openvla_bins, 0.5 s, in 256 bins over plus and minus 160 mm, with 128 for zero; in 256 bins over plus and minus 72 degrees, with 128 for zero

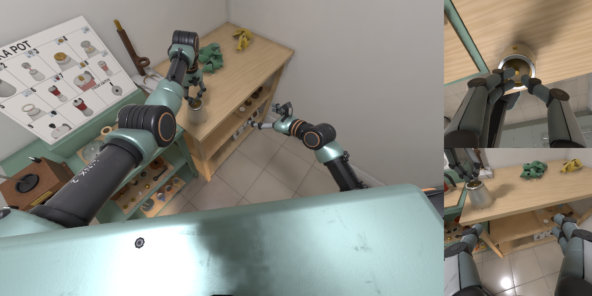R 171 -135 657, -52 -43 74, 81 -52 27, 118, tips 0 -68 145, 12 67 147, -12 67 147. L -121 -222 716, -3 47 88, 88 -40 24, 8, tips 0 13 145, 12 -12 146, -12 -12 147. Base. Camera 1429, 0 -47 -88

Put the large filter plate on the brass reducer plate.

128 128 128 128 128 128 238 128 128 128 128 128 128 128 128 128 129 125 123 128 128 128 18 128 128 128 128 128 128 128 128 128 128 128 128
